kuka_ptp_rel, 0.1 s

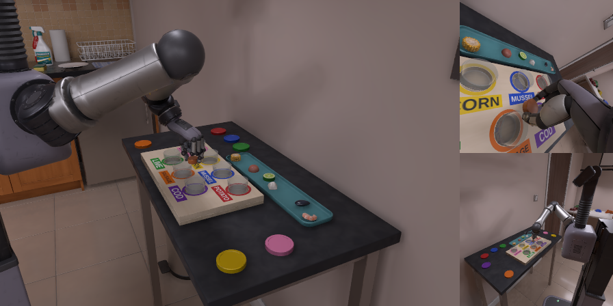R joints 125 42 50 132 80 95 -29, 393 -167 939, 1 -1 -100, 37 -93 1, 14, tips 12 21 104, 12 57 105, 5 37 57, -8 34 51. Torso joints 758. Base. Camera -124 -900 1336, 61 69 -40, 74 -67 -2

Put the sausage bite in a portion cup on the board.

PTP_REL {A1 -0.49, A2 -0.36, A3 0.06, A4 -0.11, A5 0.11, A6 -0.25, A7 0.70}
GRIP(0.0)
